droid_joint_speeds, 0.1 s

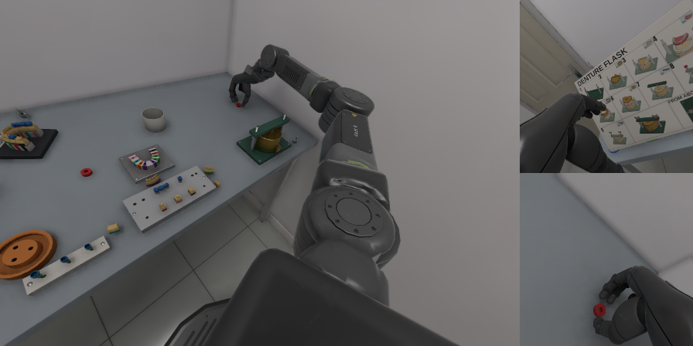R joints 91 82 -77 57 101 -54 -21, 516 -689 783, 0 0 -100, 99 -14 0, 28, tips 15 26 124, 24 69 125, 6 69 125, -10 40 66, -21 39 59. L joints 76 116 -38 141 82 -50 45, 398 361 970, 34 0 -94, -94 0 -34, 96, tips 15 12 123, 21 -106 124, 4 -106 125, -13 -107 122, -28 -104 102. Torso joints 134. Base. Head -60 43. Camera 153 -73 1202, 19 -63 -75, -84 -50 21

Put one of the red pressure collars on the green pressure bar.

[-0.08, -0.02, -0.01, -0.04, 0.06, 0.04, -0.05, 0.69, 0.000, 0.000, 0.000, 0.000, 0.000, 0.000, 0.000, 0.000, 0.000, 0.000, 0.000, 0.000, 0.009, 0.000, -0.010, 0.00, -0.01, 0.01, 0.00, 0.00, -0.01, 0.00, 0.00, 0.000, 0.000, 0.000, 0.000, 0.000, 0.000, 0.000, 0.000, 0.000, 0.000, 0.000, 0.000, 0.000, 0.000, 0.000, 0.000, 0.000, 0.000, 0.00, 0.00, 0.00]
